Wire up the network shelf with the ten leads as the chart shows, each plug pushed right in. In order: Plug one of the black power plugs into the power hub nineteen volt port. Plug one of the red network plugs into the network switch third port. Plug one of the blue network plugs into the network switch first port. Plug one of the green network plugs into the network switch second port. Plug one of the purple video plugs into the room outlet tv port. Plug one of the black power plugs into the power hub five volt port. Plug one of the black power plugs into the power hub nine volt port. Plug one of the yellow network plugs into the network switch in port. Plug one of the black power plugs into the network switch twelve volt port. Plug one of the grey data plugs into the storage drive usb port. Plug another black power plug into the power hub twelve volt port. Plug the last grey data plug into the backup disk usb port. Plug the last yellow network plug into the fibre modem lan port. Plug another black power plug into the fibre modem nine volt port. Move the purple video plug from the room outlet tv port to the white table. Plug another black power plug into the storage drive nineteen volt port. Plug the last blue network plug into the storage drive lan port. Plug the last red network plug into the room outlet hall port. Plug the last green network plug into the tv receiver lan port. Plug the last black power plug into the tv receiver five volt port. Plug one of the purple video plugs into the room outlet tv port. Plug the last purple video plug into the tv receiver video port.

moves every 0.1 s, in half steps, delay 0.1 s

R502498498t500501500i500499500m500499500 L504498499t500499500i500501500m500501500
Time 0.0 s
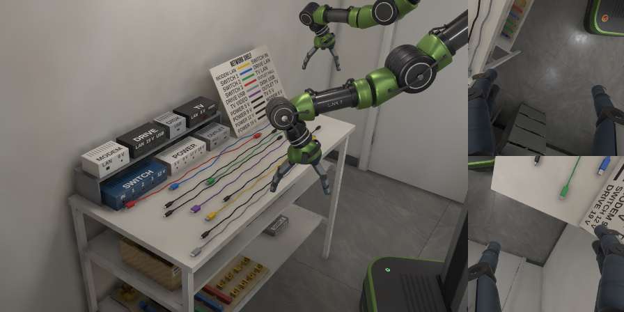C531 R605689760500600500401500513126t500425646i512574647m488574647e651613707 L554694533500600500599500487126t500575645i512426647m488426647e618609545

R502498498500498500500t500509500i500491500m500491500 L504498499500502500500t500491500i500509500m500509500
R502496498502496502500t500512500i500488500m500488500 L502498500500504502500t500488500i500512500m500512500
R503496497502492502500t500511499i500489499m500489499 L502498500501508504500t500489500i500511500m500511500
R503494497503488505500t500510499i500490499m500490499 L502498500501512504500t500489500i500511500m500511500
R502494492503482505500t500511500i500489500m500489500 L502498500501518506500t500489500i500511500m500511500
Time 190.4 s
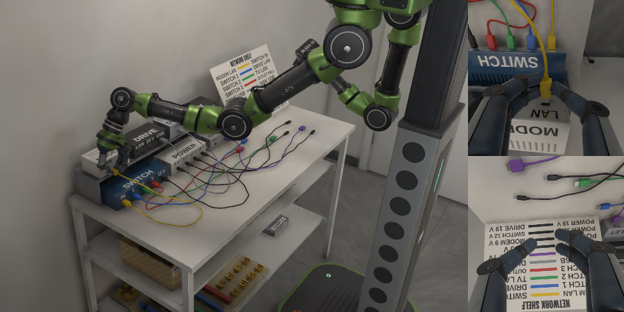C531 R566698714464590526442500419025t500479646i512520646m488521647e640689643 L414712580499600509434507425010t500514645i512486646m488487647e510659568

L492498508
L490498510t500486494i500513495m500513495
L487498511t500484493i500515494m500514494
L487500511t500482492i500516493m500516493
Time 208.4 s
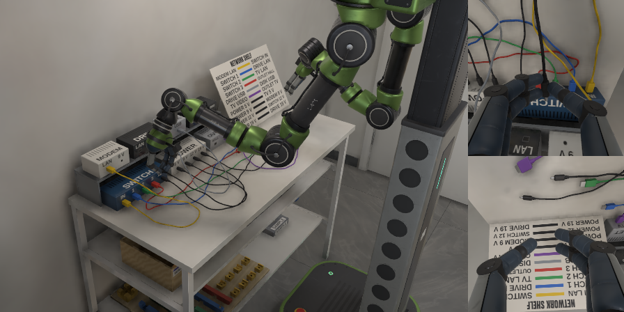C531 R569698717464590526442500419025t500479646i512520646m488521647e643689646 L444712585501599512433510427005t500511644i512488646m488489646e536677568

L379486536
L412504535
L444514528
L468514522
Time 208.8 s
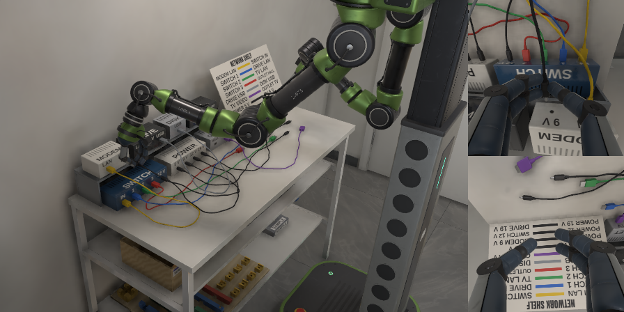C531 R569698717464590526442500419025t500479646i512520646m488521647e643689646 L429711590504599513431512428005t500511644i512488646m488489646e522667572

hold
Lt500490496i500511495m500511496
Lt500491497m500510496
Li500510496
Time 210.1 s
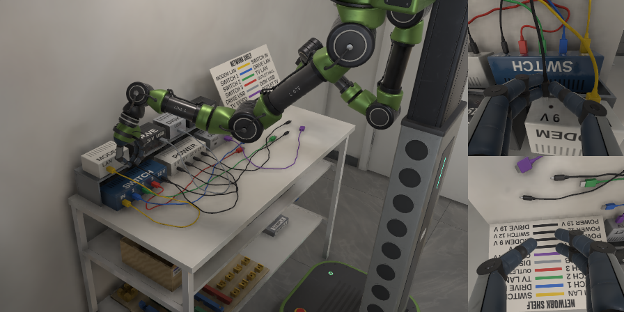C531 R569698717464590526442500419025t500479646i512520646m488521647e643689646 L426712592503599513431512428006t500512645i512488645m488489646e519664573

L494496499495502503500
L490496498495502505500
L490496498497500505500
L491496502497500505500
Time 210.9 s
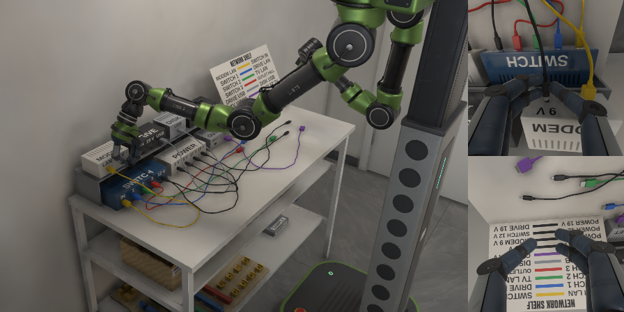C531 R569698717464590526442500419025t500479646i512520646m488521647e643689646 L422712593500599510430507429006t500512645i512488645m488489646e518662574

L490498508t500488495i500510496
L490496510t500486494i500511495m500511495
L487496511t500485493i500513495m500513495
L487498513t500484492i500514494m500513494
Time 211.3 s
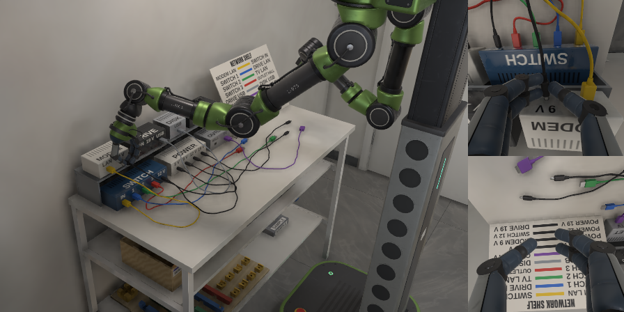C531 R569698717464590526442500419025t500479646i512520646m488521647e643689646 L421712593500600510430507429006t500511645i512488645m488489646e516660575

L484498515
L482498514t500485493m500514494
L480496516
L482496514t500483491i500513495m500513494
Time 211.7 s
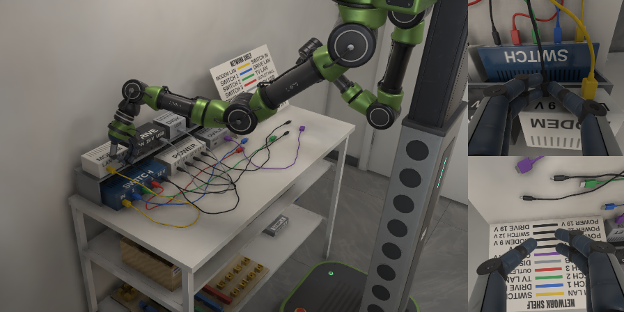C531 R569698717464590526442500419025t500479646i512520646m488521647e643689647 L420712594501600509430507429005t500511645i512487645m488489646e514658576

L481496518
L479496520
L477496521
L500502502500500500500
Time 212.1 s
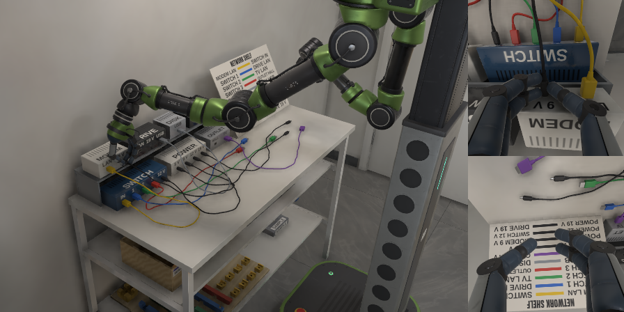C531 R570698717464589526442500419025t500479646i512520646m488521647e643689647 L419712594501600509430507429006t500510644i512485646m488488646e513656576

hold
hold
L502500502
hold
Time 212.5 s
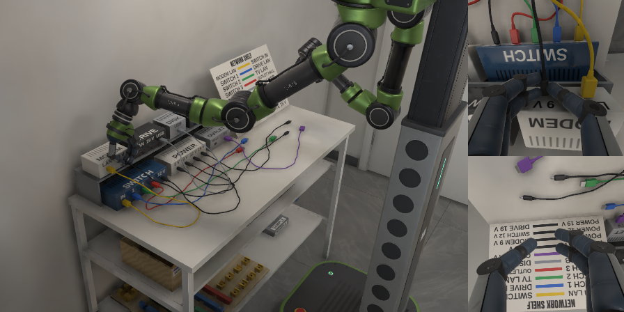C531 R569698718464590526442500419025t500479646i512520646m488521647e642689647 L419712594502600509430507429006t500510644i512485646m488488646e513657576

hold
Lt500487494i500513495m500512496
L502500502t500494497i500506498m500505498
L504500501t500501500i500499500m500499500
Lt500502500i500498500m500498500
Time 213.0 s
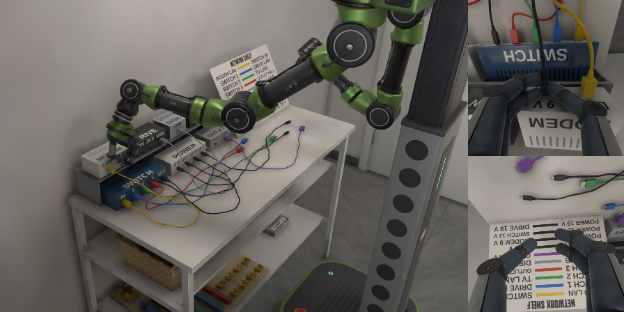C531 R569698717464590526442500419025t500479646i512520646m488521647e643689647 L420712594501600509430507429007t500510644i512484646m488487646e514657576

L507490497t500503500i500497500m500497500
L515476497i500497500m500497500
L537458500500498502500i500499500
L566448507501496504500t500505500i500498500m500496500
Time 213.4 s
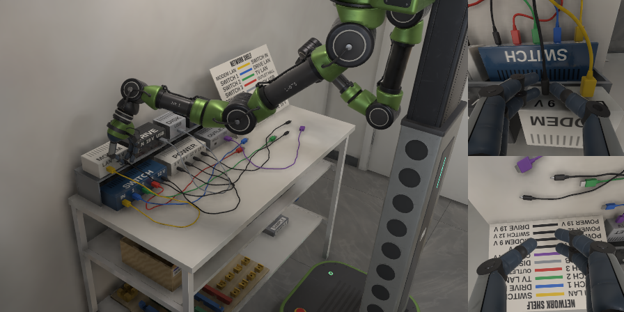C531 R569698717464590526442500419025t500479646i512520646m488521647e643689646 L420711594501600509430507429014t500514644i512481647m488484646e514658576

L599458525501494506500t500508501i500496500m500494500
L626474543501492506500t500508501
L641490555501490506500
L650496561500490508500t500503501i500499500
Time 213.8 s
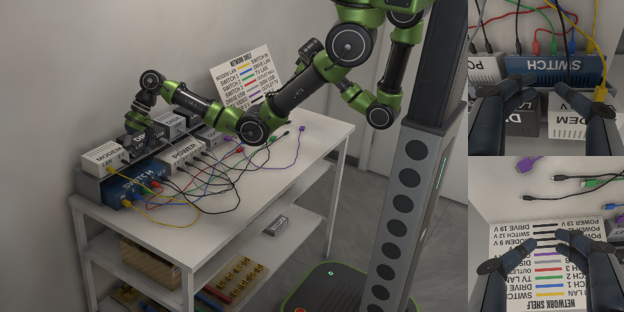C531 R569698717464590526442500419025t500479646i512520646m488521647e643689646 L435705598497600509433505426026t500521645i512478647m488479646e525668576

L652498561502490509500
L654500562502490509500
L654500562503490507500m500499501
L652500561501490506500
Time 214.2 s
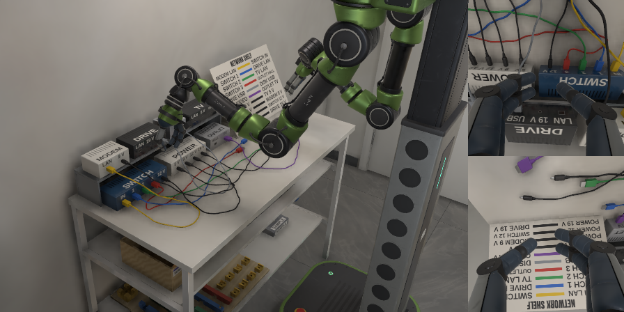C531 R569698717464590526442500419025t500479646i512520646m488521647e643689646 L458705608491599510436502423029t500523646i512477647m488478646e542678576

L641500557501492506500
L624500551501492506500
L594502538501494504500
L564504525
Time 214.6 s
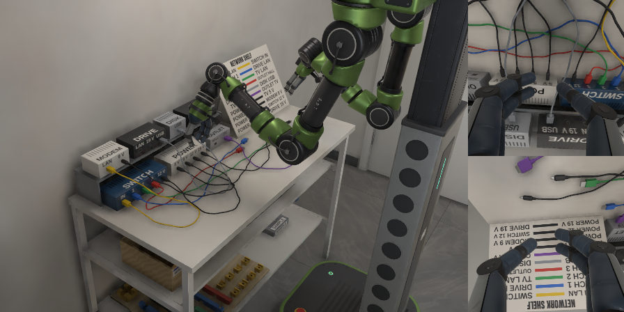C531 R569698717464590526442500419025t500479646i512520646m488521647e643689647 L479705617486599510440500420029t500523646i512477647m488477647e556683575

L536504512
hold
hold
hold
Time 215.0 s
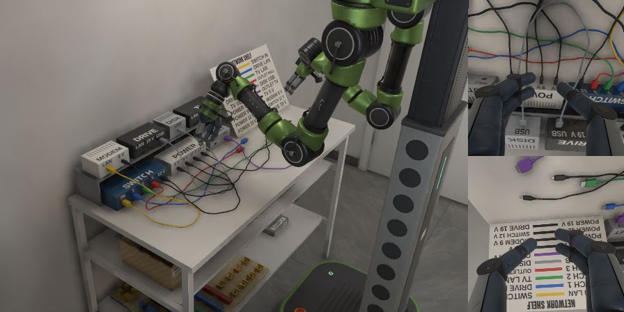C531 R569698717464590526442500419025t500479646i512520646m488521647e643689647 L485705620486599510441500419029t500523646i512477647m488477647e561685574

hold
hold
hold
L500500498
hold
L501500496
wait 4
B500494501
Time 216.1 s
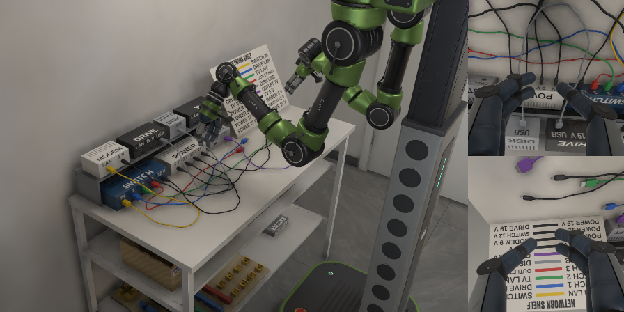C531 R569698717464590526442500419025t500479646i512520646m488521647e643689647 L485705620486599510441500419029t500523646i512477647m488477647e561685574

B500482501
B500469500
L508496508 B500458499
B501449499
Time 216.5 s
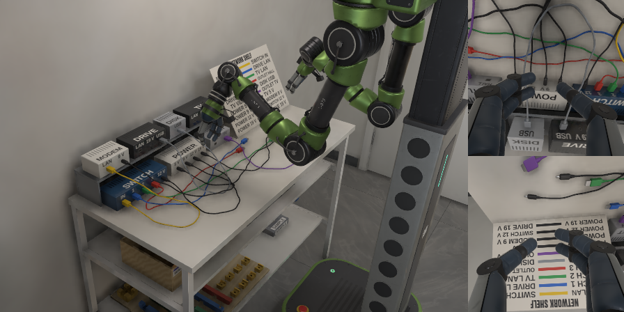C531 R572698722464590527442501419025t500479646i512520646m488521647e647689652 L488706624487599510441500419029t500523646i512477647m488477647e565685579

B501442500
B501439500
B501438500
B501439500
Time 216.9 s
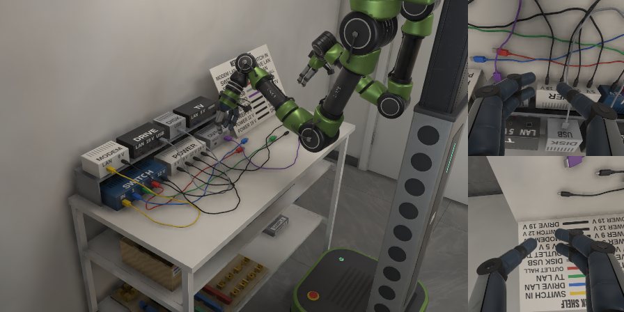C531 R589698745464590526442500419025t500479646i512520646m488521647e664689677 L504705648486599510441500419029t500523646i512477647m488477647e582685604

B501443500
B501450499
B500459499
B500470500
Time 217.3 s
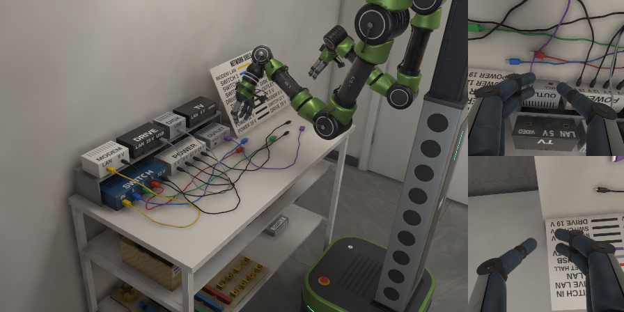C531 R601698763464590526442500419025t500479646i512520646m488521647e674689691 L517705665486599510441499419029t500523646i512477647m488477647e592685619

B500483500
hold
hold
hold
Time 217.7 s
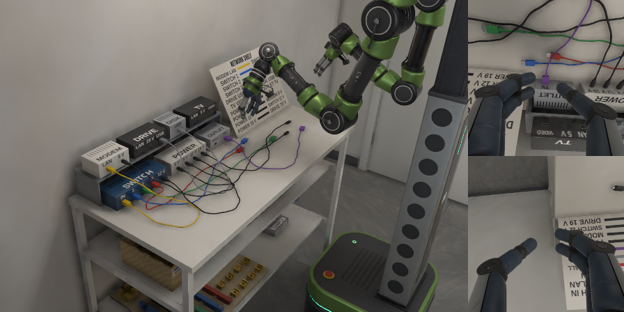C531 R607698770464590526442500419025t500479646i512520646m488521647e679689698 L522705672486599510441499419029t500523646i512477647m488477647e597685626

hold
hold
hold
hold
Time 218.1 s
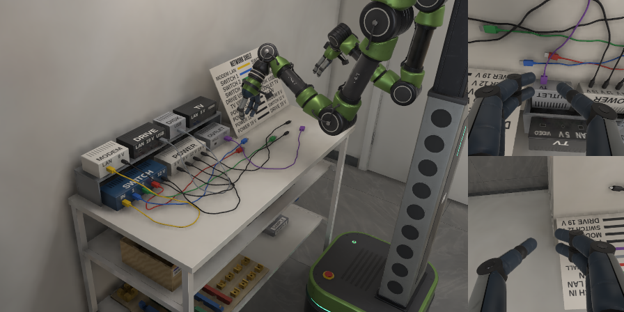C531 R606698769464590526442500419025t500479646i512520646m488521647e679689698 L521705672486599510441500419029t500523646i512477647m488477647e597685626

hold
hold
L491518504498500498500
L478540514497500495500
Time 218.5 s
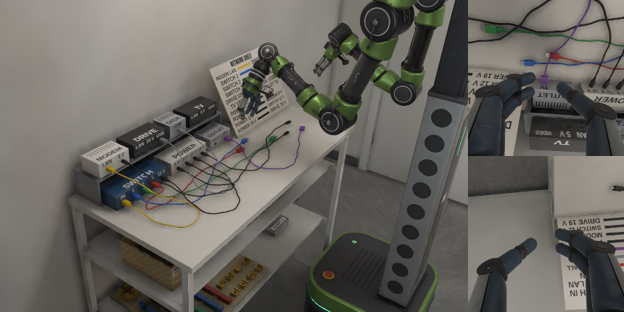C531 R606698769464590526442500419025t500479646i512520646m488521647e679689698 L521705672486599510441500419029t500523646i512477647m488477647e597685626

L457580527495500493500
L440610538494500490500
L433618542494500490500
L435606541495498493500
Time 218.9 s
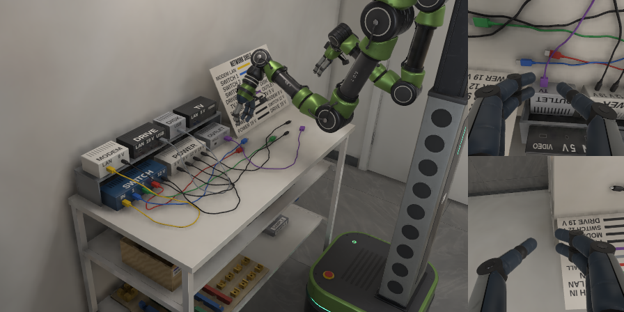C531 R606698769464590526442500419025t500479646i512520646m488521647e679689698 L516715675490599507441500419029t500523646i512477647m488477647e593683629

L447576533497498495500
L464546525
L478520514500500500500
hold
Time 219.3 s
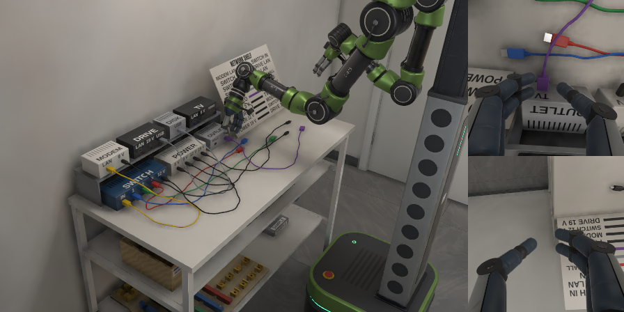C531 R606698769464590526442500419025t500479646i512520646m488521647e679689698 L506730681494600505441500419029t500523646i512477647m488477647e585678636

hold
hold
L502500498
hold
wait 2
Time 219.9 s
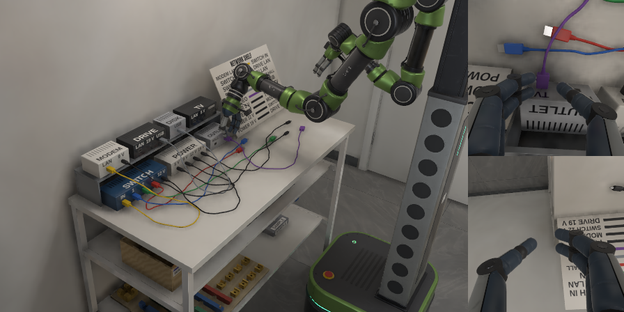C531 R606698769464590526442500419025t500479646i512520646m488521647e679689698 L506731681494600505441500419029t500523646i512477647m488477647e584678636

L502498500
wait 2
L501510504
L501522506
L503532507
L502532502
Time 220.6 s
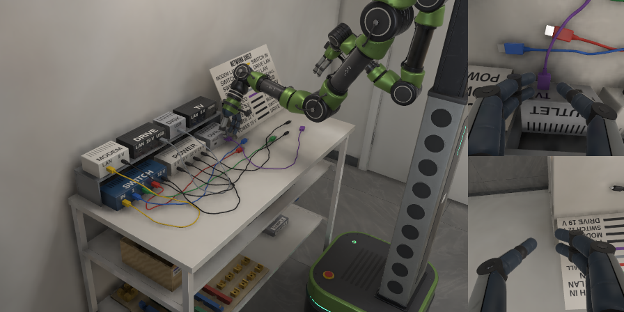C531 R606698769464590526442500419025t500479646i512520646m488521647e679689698 L506733682494600505441500419029t500523646i512477647m488477647e584678636

L502528500
L500520498
hold
hold
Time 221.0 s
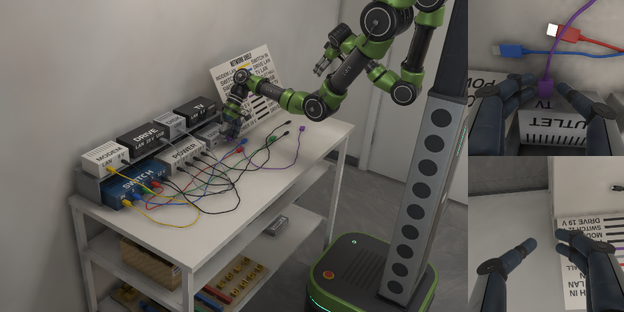C531 R606698769464590526442500419025t500479646i512520646m488521647e679689698 L506737683494600505441500419029t500523646i512477647m488477647e584678637

hold
Lt500495500i500504500m500505500
Li500505500m500506500
Lt500494500i500505500m500506500
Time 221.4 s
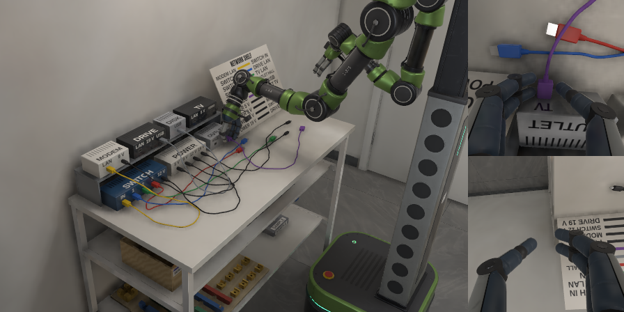C531 R606698769464590526442500419025t500479646i512520646m488521647e679689698 L505738683494600505441500419023t500520646i512480647m488480647e584678637

Lt500494500i500505500m500506500
Lt500495500i500505500m500501499
Lt500496498i500503499m500505498
Lt500489495i500508497m500510496
Lt500483491i500513494m500516494
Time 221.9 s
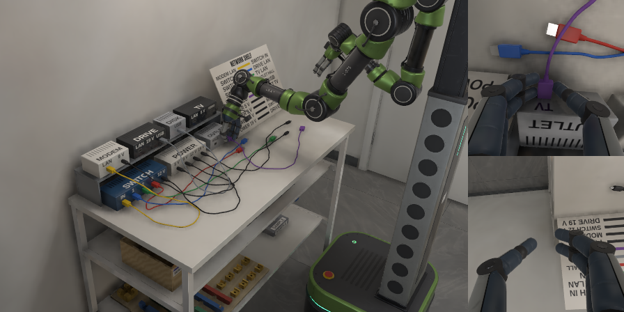C531 R606698769464590526442500419025t500479646i512520646m488521647e679689698 L505738683494600505441500419017t500517646i512483647m488482647e584678637

L502498498t500482492i500515494m500517494
L504498499
L507498497
L512498492502504498500
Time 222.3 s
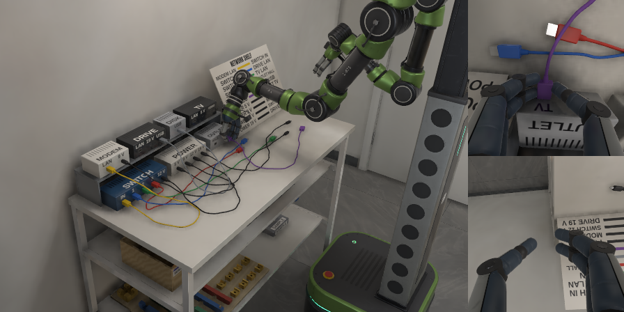C531 R606698769464590526442500419025t500479646i512520646m488521647e679689698 L506738683494600505441500419015t500515645i512484646m488483647e584678636

L515498487505508497500
L520498482505512495500
L521498480505514495500
L519498482505512495500
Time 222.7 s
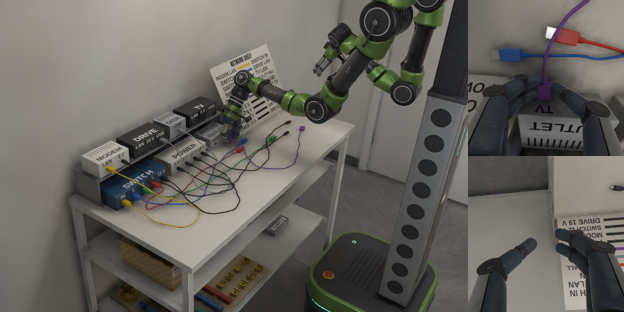C531 R606698769464590526442500419025t500479646i512520646m488521647e679689698 L507738681495600507438503422012t500514644i512487645m488483647e587680633

L512498491505508497500
L505500495
L502500498502502498500
hold
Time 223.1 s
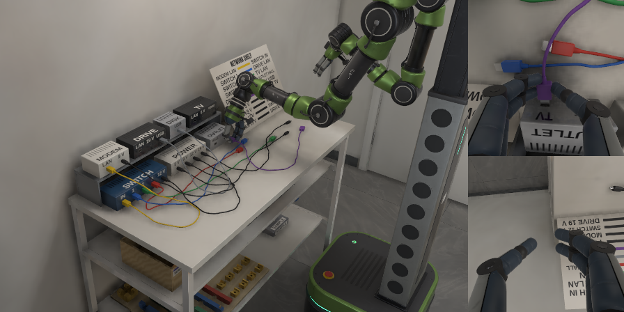C531 R606698769464590526442500419025t500479646i512520646m488521647e679689698 L509738680497599510435506425012t500514644i512487645m488483647e588681632

hold
hold
L510490492500504500500
L522478486500508500500
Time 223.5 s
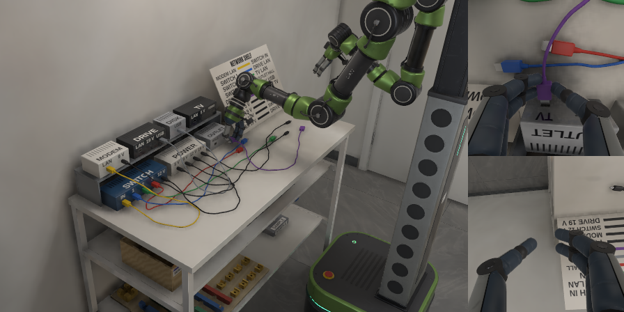C531 R606698769464590526442500419025t500479646i512520646m488521647e679689698 L509738680498599510434506425012t500514644i512487645m488483647e588681631

L550464487500522502500
L580454490497538503500
L611452499497556505500
L632452507497568505500
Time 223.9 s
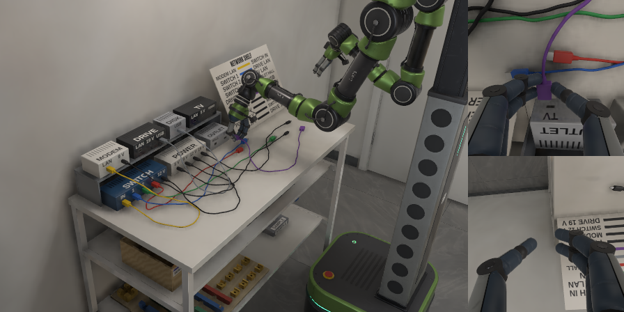C531 R606698769464590526442500419025t500479646i512520646m488521647e679689698 L517732678498599510425505434012t500514644i512487645m488483647e597685625

L642458516497574505500
L647464521497576505500
L648476528497574503500
L649486532498568502500
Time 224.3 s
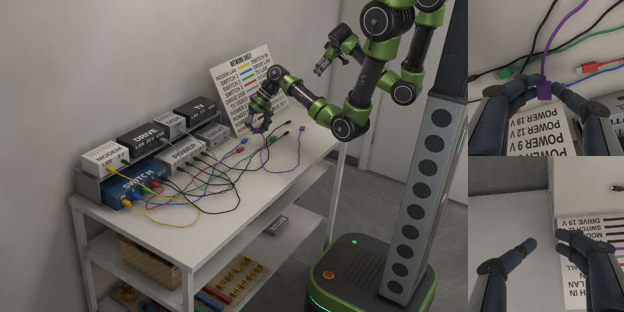C531 R606698769464590526442500419025t500479646i512520646m488521647e679689698 L536727681498600509407501463012t500514644i512487645m488483647e608688618

L647496538500564502500
L649504540500558500500
L648510544500556500500
L647514546500554498500
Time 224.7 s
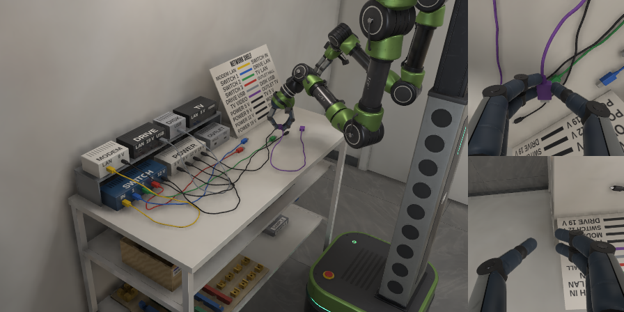C531 R606698769464590526442500419025t500479646i512520646m488521647e679689698 L562725688499600508400499502012t500514644i512487645m488483647e617689606

L647516546500554498500
L645516547500552498500
L644520553500550498500
L640524561501546496500
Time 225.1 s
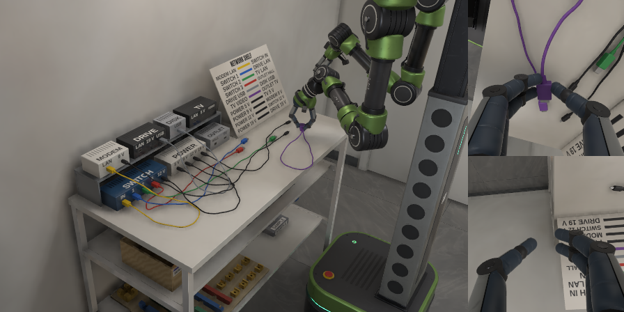C531 R606698769464590526442500419025t500479646i512520646m488521647e679689698 L584728695501600507405499530012t500514644i512487645m488483647e618689603

L636530570503544497500
L627536574503540497500
L604544565500532498500
L575552548500524498500
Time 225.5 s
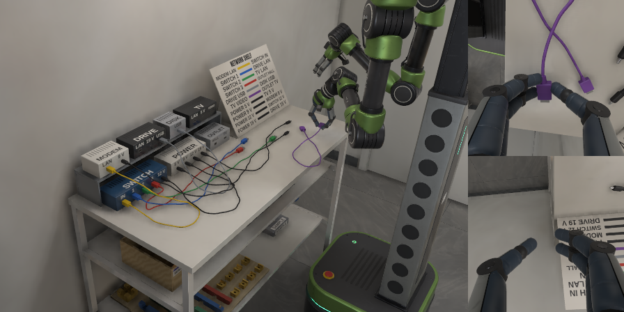C531 R606698769464590526442500419025t500479646i512520646m488521647e679689698 L603732705503600507413499550012t500514644i512487645m488483647e617689607

L545550529
L524540514502508498500
L509524504t500490496i500506498m500511496
Lt500503499i500496500m500500498
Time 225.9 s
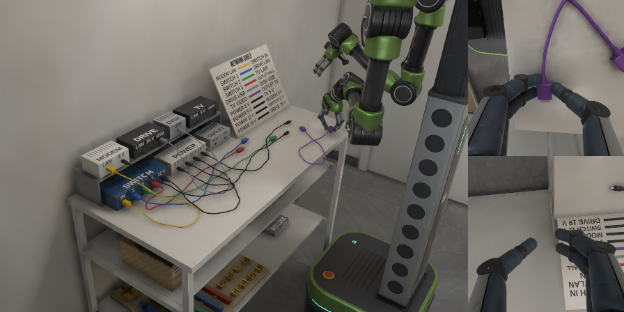C531 R606698769464590526442500419025t500479646i512520646m488521647e679689698 L612740711504600506419500559012t500514644i512487645m488483647e617689611

Lt500511501i500489501m500492500
Lt500513501i500488501m500491500
hold
Lt500504500m500497500
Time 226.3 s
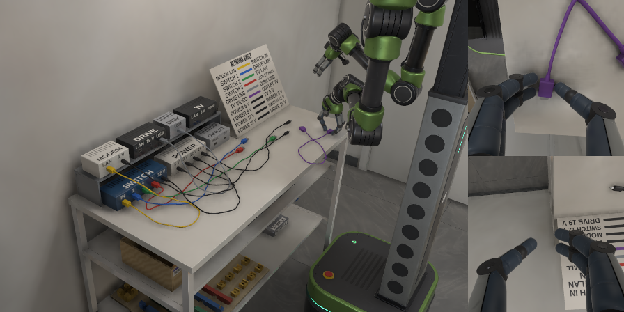C531 R606698769464590526442500419025t500479646i512520646m488521647e679689698 L612741711505600507419500559028t500523645i512478646m488477647e617689611

Li500499500
L500498498
L500492498
L500482498
L500466498
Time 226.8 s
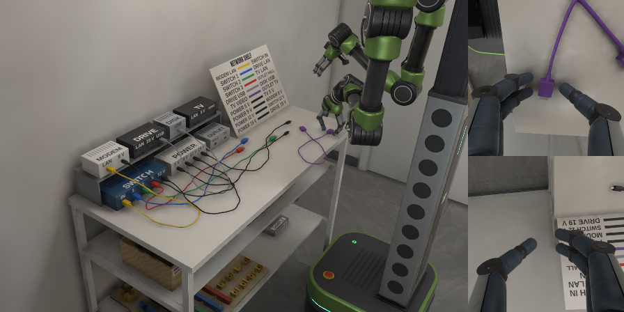C531 R606698769464590526442500419025t500479646i512520646m488521647e679689698 L612740711505600507419500559035t500527645i512474646m488474647e617689611

L500452498
L500446498
L502448498
L502460498
